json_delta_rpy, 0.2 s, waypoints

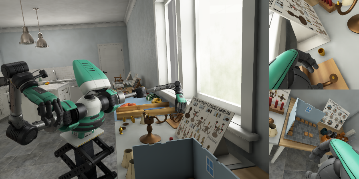R 465 -503 350, -1 1 -100, 96 27 -1, 27, tips 15 26 124, 24 68 126, 7 68 126, -10 40 67, -21 39 59. L 577 481 118, -23 -8 -97, -72 68 11, 33, tips 15 -21 124, 23 -70 125, 6 -69 125, -10 -40 66, -22 -39 60. Base. Camera 1044 -833 538, -54 83 -16, 84 54 -8

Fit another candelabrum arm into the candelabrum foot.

{"right": {"position": {"x": 0.1, "y": -0.1, "z": -0.2}, "thumb": {"thumb_x": 0.1, "thumb_y": 0.0, "thumb_z": 0.0}, "index": {"index_x": 0.0, "index_y": 0.1, "index_z": 0.0}, "middle": {"middle_x": 0.0, "middle_y": 0.6, "middle_z": 0.0}, "ring": {"ring_x": -0.1, "ring_y": 0.1, "ring_z": -0.2}, "little": {"little_x": 0.2, "little_y": 0.0, "little_z": 0.0}}, "left": {"position": {"x": 6.3, "y": 14.8, "z": -12.2}, "rotation": {"roll": -0.9, "pitch": -6.6, "yaw": -3.7}, "grip": 0.30, "thumb": {"thumb_x": 0.0, "thumb_y": -2.8, "thumb_z": 0.0}, "index": {"index_x": 0.5, "index_y": 2.0, "index_z": 0.0}, "middle": {"middle_x": -0.3, "middle_y": 1.4, "middle_z": 0.0}, "ring": {"ring_x": 0.0, "ring_y": 0.0, "ring_z": 0.1}, "little": {"little_x": 0.2, "little_y": 0.0, "little_z": 0.1}}, "base": {"forward": -0.3, "left": 0.0, "turn_left": 0.0}}
